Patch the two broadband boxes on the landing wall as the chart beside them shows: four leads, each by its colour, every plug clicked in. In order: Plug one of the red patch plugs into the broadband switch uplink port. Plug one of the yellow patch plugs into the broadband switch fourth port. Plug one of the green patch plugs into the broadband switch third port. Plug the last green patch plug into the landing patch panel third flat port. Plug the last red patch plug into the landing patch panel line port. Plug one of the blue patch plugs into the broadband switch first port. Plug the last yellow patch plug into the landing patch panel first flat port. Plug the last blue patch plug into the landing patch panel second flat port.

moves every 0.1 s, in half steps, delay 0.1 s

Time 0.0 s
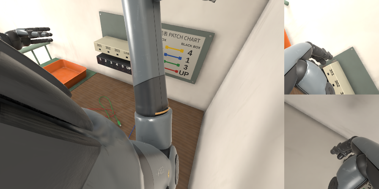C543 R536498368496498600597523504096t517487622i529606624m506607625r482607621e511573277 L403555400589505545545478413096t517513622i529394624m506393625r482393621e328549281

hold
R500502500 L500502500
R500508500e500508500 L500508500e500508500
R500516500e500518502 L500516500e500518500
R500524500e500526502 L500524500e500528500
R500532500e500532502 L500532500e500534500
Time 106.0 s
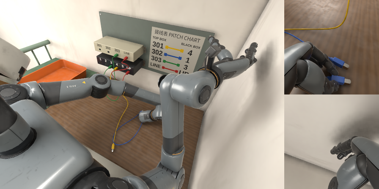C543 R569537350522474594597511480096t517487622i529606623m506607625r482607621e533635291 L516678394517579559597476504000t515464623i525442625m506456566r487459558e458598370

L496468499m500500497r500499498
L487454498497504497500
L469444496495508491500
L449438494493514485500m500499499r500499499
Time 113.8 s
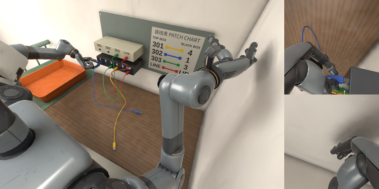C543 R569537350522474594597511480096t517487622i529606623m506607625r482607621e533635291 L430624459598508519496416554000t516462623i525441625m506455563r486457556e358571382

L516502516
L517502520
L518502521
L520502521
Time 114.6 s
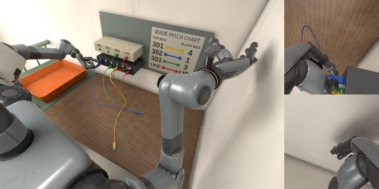C543 R568536349522474594597511480096t517487622i529606623m506607625r482607621e533635291 L430624461598508519496416554000t516462622i525441625m506455563r486457556e359572383

L517502513t505484494i498519492
L514502510t501500500i500501500
L512502504t501501500i500499500
R504504507 L509502497t502502500i500499500
L503500491t501501500i500498500
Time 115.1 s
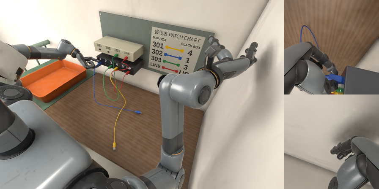C543 R570537350522474594597511480096t517487622i529606623m506607625r482607621e533635291 L432624461598507520496416554001t515465623i525439625m506455563r486457556e359572383

R497498499 L494500487t501501500i500497500
R496498499 L489500491t501509500i501492500m500501504r500501504
R499500503 L485502494t502511500i501494500m500502507r500501505
L480502492t501508500i500497500m500502508r500500506
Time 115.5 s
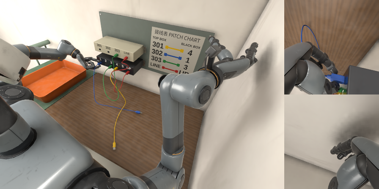C543 R569537351522474594597511480096t517487622i529606623m506607625r482607621e533635291 L430624459598507520496416554011t517472623i525433625m506456567r487458559e357571381

L472500486m500500506r500501505
L461498473t500500501m500499505r500501505
R499498496 L451500460
R501498496 L451500449503504503500r500501502
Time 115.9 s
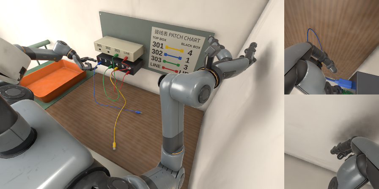C543 R569537351522474594597511480096t517487622i529606623m506607625r482607621e533635291 L423624455598507520495416554015t517476623i525433625m506457574r487459565e352569375

L459500442510508505500
L478500440519516506500
L495500442527524510500
L514498447535532516500
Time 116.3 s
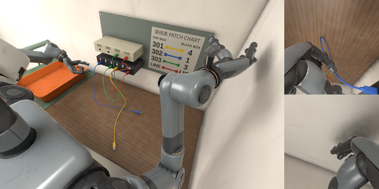C543 R569537350522474594597511480096t517487622i529606623m506607625r482607621e533635291 L416625442599510513503411545014t517475624i525433625m506456575r487460566e345564366

L528498451539536516500
L534500451541540516500
L536500450541542516500
L536502450539542516500
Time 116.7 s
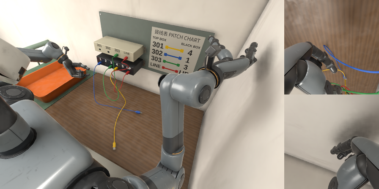C543 R569537351522474594597511480096t517487622i529606623m506607625r482607621e533635291 L422625429597522486523403508014t517475624i525433625m506456575r487460566e343561361

L535506448537544515500
L537508445536546513500
L538510445535548511500
L540512444533550510500
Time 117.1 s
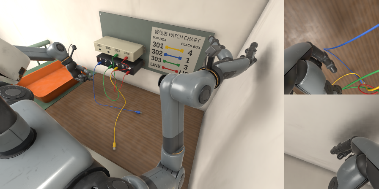C543 R569537351522474594597511480096t517487622i529606623m506607625r482607621e533635291 L430627416585538463529409472014t517475624i525433625m506456575r487460566e342560359

L542514442530550509500
L543520441530550507500
L543522439529552505500
L544524437528552503500
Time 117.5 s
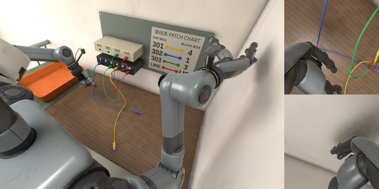C543 R569537351522474594597511480096t517487622i529606623m506607625r482607621e533635291 L437631404567551446519418446014t517475624i525433625m506456575r487460566e344560362

L544528437527552499500
L544532437526554495500
L543536435527554493500
L543538435526552489500
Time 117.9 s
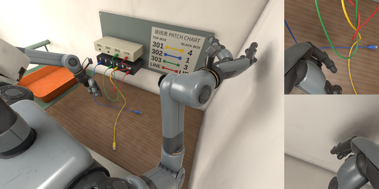C543 R569537350522474594597511480096t517487622i529606623m506607625r482607621e533635291 L446638390544563435491432428014t517475624i525433625m506456575r487460566e346562367

L545540434527550487500
L543544433526550483500
L543546433525548479500e524518534
L541548433526544477500
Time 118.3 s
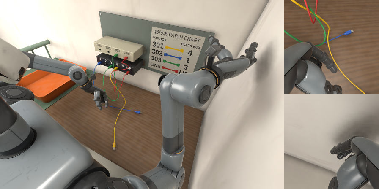C543 R569537350522474594597511480096t517487622i529606623m506607625r482607621e533635291 L454648375526571435455449426014t517475624i525433625m506456575r487460566e351566374

L541548433526542477500
L538552432523536482500
L537552435521530487500
L533546442518524492500
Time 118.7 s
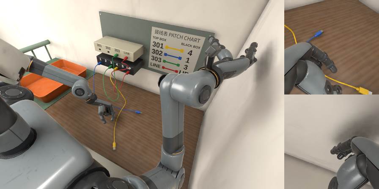C543 R569537351522474594597511480096t517487622i529606623m506607625r482607621e533635291 L463659361519579442428471437014t517475624i525433625m506456575r487460566e360573383

L528538452515516495500
R499500498 L519526468510510499500
L511516482506506500500
L506508492504502501500
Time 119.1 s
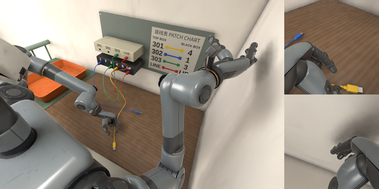C543 R569537350522474594597511480096t517487622i529606623m506607625r482607621e533635291 L468667352515584448420479444014t517475624i525433625m506456575r487460566e368579389

hold
hold
hold
L501508491497500499500
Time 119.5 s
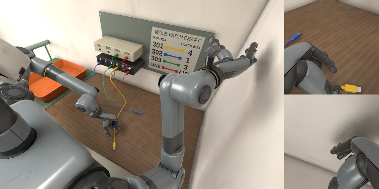C543 R569537350522474594597511480096t517487622i529606623m506607625r482607621e533635291 L468667351515584449420480444014t517475624i525433625m506456575r487460566e368580389

L502516482493500498500
L503528472489500498500e520522510
L506534466487502498500e520530510
L506532473489502499500e520530508
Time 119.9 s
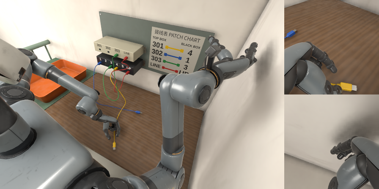C543 R569537350522474594597511480096t517487622i529606623m506607625r482607621e533635291 L469672346516581443419478445014t517475624i525433625m506456575r487460566e372585391

L502526487
L500522494
L499518498
L501514502
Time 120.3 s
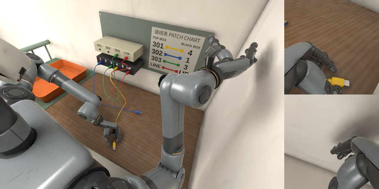C543 R569537350522474594597511480096t517487622i529606623m506607625r482607621e533635291 L470678343516579441419476447014t517475624i525433625m506456575r487460566e374589392

L500510500
hold
L500500500
hold
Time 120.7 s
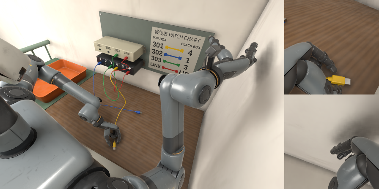C543 R569537350522474594597511480096t517487622i529606623m506607625r482607621e533635291 L470679343516579441419476447014t517475624i525433625m506456575r487460566e374590392

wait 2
L500504500
L500508500
L500500500i500499500
hold
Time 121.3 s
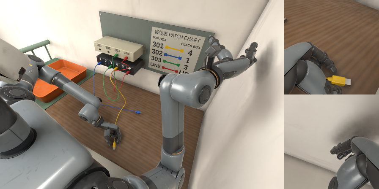C543 R569537350522474594597511480096t517487622i529606623m506607625r482607621e533635291 L470679344516579441419476447014t517475624i525433625m506456575r487460566e374590392

hold
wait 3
Lt500498499
L500502500497500499500t500494499i500504500
Lt500495500
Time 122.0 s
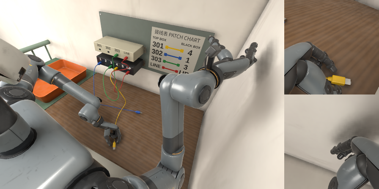C543 R569537350522474594597511480096t517487622i529606623m506607625r482607621e533635291 L470679343516578440419476447012t517473623i525433625m506456575r487460566e374590392

L497502499i500504500
Lt500497500i500505500
L500502500t500496500
Lt500496500i500505500
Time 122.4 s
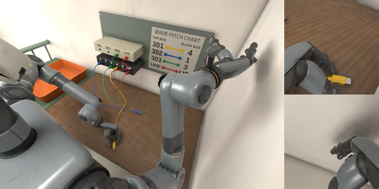C543 R569537350522474594597511480096t517487622i529606623m506607625r482607621e533635291 L470680343516578440419476447005t517469624i525439625m506456575r487460566e374590392

Lt499500500i500501500
Lt500492498i499508498m500500499r500500499
Lt502485495i499515494m500500497r500500497
Lt502480493i498519492
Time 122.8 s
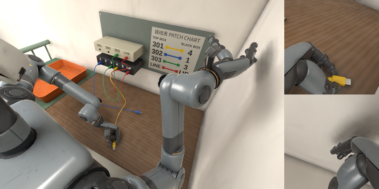C543 R569537350522474594597511480096t517487622i529606623m506607625r482607621e533635291 L470680343516578440419476447002t516467623i525441625m506456573r487460565e374590392

Lt502487496i499513495m500500497r500500497
Lt502492498i500508497m500500497r500500497
Lm500500497r500500497
Lm500500497r500500497
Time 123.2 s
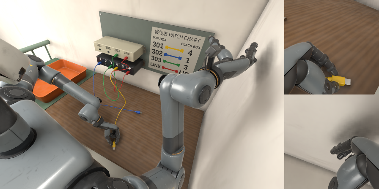C543 R569537350522474594597511480096t517487622i529606623m506607625r482607621e533635291 L470680343516578440419476447002t516467623i525441625m506456569r487460561e374590392

Lm500500497r500500497
hold
Lm500500497r500499498
hold
L500490500
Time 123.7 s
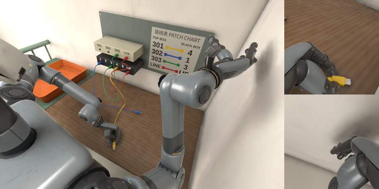C543 R569537350522474594597511480096t517487622i529606623m506607625r482607621e533635291 L470680343516578440419476447002t516467623i525441625m506456566r487459558e374590392

L500478500500498500500m500499498r500499499
L497462503498496501500
L494448506497494503500
L488432521494484506500
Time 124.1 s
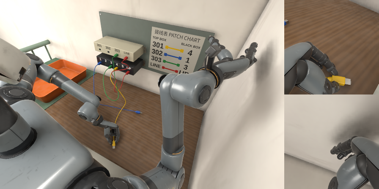C543 R569537350522474594597511480096t517487622i529606623m506607625r482607621e533635291 L469674344517578440420475445002t516467623i525441625m506455563r487458557e371584391

L482418534491474510500
L472410549485464513500t502490497i499510497r500499500
L464408561482454516500t502488497i499512496
L462408568483448518500t502486496i499514495
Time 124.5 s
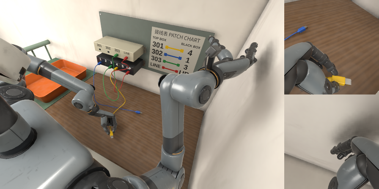C543 R569537350522474594597511480096t517487622i529606623m506607625r482607621e533635291 L464653355526574439441462429002t516467623i525441625m506455563r486457557e358570381

L460410570484446520500t503485495i499515494
L458414571488446521500t504483494i499517493
L458416571492446522500t504482494i499518493
L459418573494446521500t504483494
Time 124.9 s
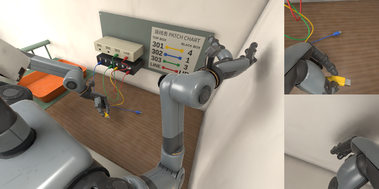C543 R569537350522474594597511480096t517487622i529606623m506607625r482607621e533635291 L456636369538574444475450417001t515466623i525442625m506455563r486457557e346561366

L457422573497444522500
L458428575503444520500
L460432575507444521500
L460438575509444520500
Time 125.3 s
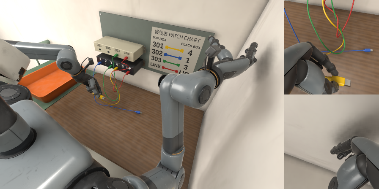C543 R569537350522474594597511480096t517487622i529606623m506607625r482607621e533635291 L447618387546582466524451416001t515466623i525442625m506455563r486457557e344559361

L460442575510442518500
L460450575513442515500
L461456572517444513500
L463462572521444512500
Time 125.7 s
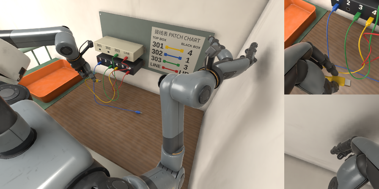C543 R569537350522474594597511480096t517487622i529606623m506607625r482607621e533635291 L439608402547588490558461428001t515466623i525442625m506455563r486457557e346558364

L463468572522442508500
L463474572523444505500
L464480569524444502500
L466486568527444497500
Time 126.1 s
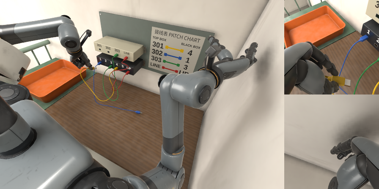C543 R569537350522474594597511480096t517487622i529606623m506607625r482607621e533635291 L431601418540589522584474453001t515466623i525442625m506455563r486457557e350558369

L470492567526446495500
L481494568521450495500e530500532
L494496570518456496500
L508498567512466498500
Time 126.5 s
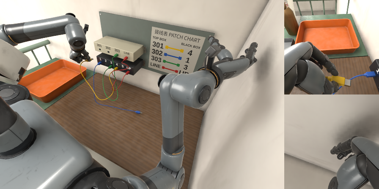C543 R569537350522474594597511480096t517487622i529606623m506607625r482607621e533635291 L425599434529581550596476484001t515466623i525442625m506455563r486457557e356559376

L515502556506474500500
L514500542504482501500t506483495i499518492
L511500526502490499500
L506500511
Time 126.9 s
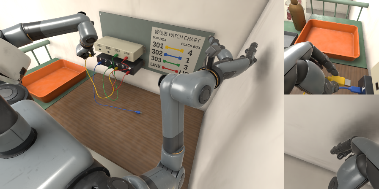C543 R569537351522474594597511480096t517487622i529606623m506607625r482607621e533635291 L427599445519579558597476500001t515466623i524442625m506455563r486457557e364560383

Lt504487496i499512495
Lt503492498i499508497r500500499
hold
hold
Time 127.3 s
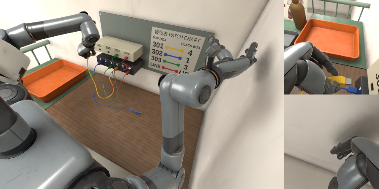C543 R569537350522474594597511480096t517487622i529606623m506607625r482607621e533635291 L428599446519579558597476501002t517467624i525442625m506455563r486457556e365560383

L504498507
L507496515500502500500
L513496525498504501500
L515496533498506501500
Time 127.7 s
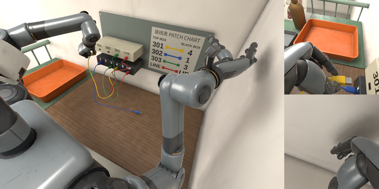C543 R569537350522474594597511480096t517487622i529606623m506607625r482607621e533635291 L429599448520579558597476500003t517467624i525442625m506455563r486457556e367560384

L514496529498504501500
L511496520498502501500
L505498509500502500500
hold
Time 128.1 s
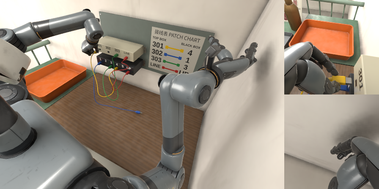C543 R569537351522474594597511480096t517487622i529606623m506607625r482607621e533635291 L432598453521580556597476498003t517467624i525442625m506455563r486457556e370561386

hold
hold
L501500502499504503500
L501498504497508505500t501491497
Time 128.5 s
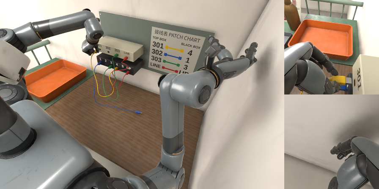C543 R569537350522474594597511480096t517487622i529606623m506607625r482607621e533635291 L432598453521580556597476497003t517467624i525442625m506455563r486457556e370561386

L502498506499508504500
L503498508499506504500
L503500508
L503500509
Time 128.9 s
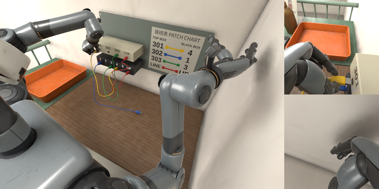C543 R569537350522474594597511480096t517487622i529606623m506607625r482607621e533635291 L432598455521582554598480492002t516467623i525442625m506455563r486457556e371561387

L503502509
L505502509
L505502509t502490497i499510496
L506502511t503489497i499512495
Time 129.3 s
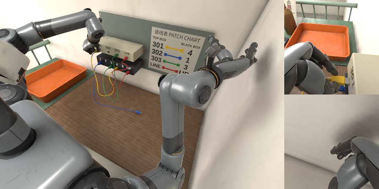C543 R569537350522474594597511480096t517487622i529606623m506607625r482607621e533635291 L433598456521582554598480492002t515466623i525441625m506455563r486457556e372561387

Lt504487497i499514495
Lt505486496i499516494
Lt505484495i499517493
Li499519492
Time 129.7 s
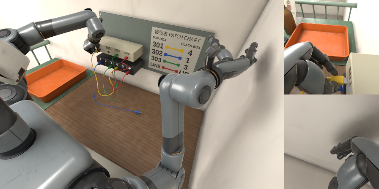C543 R569537350522474594597511480096t517487622i529606623m506607625r482607621e533635291 L433598457521582554598480492001t515465623i525442625m506455563r486457556e372561387

hold
Lt505480493i498522490r500500501
L503502503t507470486i498531482m500500501
L506504504t507468485i497533481
Lt508468485
L508504504i497534480
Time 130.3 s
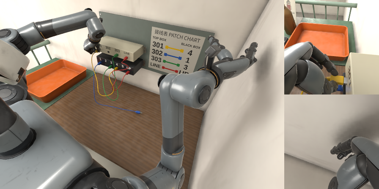C543 R569537350522474594597511480096t517487622i529606623m506607625r482607621e533635291 L433598457521581554598480493000t513464622i524442625m506455564r486457557e372561388

L510506505
L511506507
hold
hold
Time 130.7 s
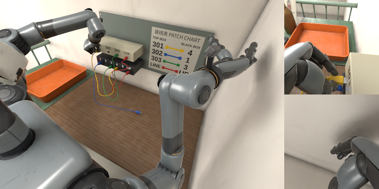C543 R569537350522474594597511480096t517487622i529606623m506607625r482607621e533635291 L433598457521581554598480493000t513463622i525442625m506455564r486457557e373561388

L511506507t514470486m500500499
Lt516470486
R505502503 Lt516470486
Lt515469485
R502502506 L505504509
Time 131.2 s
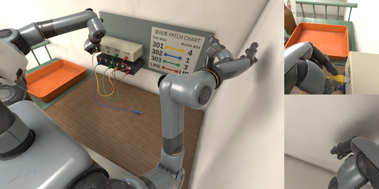C543 R569537349522474594597511480096t517487622i529606623m506607625r482607621e533635291 L434598457521582554598480492000t517465623i525442625m506455563r486457557e373561388

Lt514469485
hold
hold
hold
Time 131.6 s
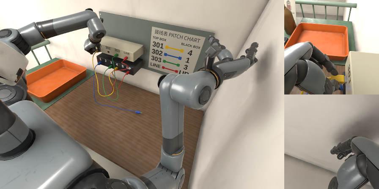C543 R569537349522474594597511480096t517487622i529606623m506607625r482607621e533635291 L434598457521582554598480492000t518465623i525442625m506455563r486457557e373561388

L506506511
hold
L504508513
L506510517
L504510520
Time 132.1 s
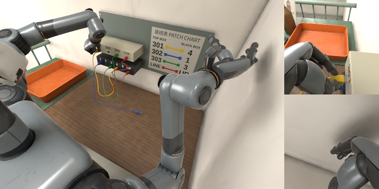C543 R569537349522474594597511480096t517487622i529606623m506607625r482607621e533635291 L434598457521582554598480492000t518465623i525442625m506455563r486457557e373561388

L506512523
L506512525
L507512527
L508514529
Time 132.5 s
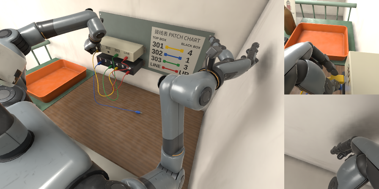C543 R569536349522474594597511480096t517487622i529606623m506607625r482607621e533635291 L434598457521582554598480492000t517465623i524442625m506455563r486457557e374561388

L508514529
L508514529
hold
hold
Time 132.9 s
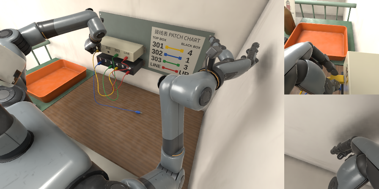C543 R569536349522474594597511480096t517487622i529606623m506607625r482607621e533635291 L435598458521582554598480492000t518465623i525442625m506455563r486457557e375561389

hold
hold
L504514520t504483494i498519492
L503514516t500501500i500501500
L501514510i500499500
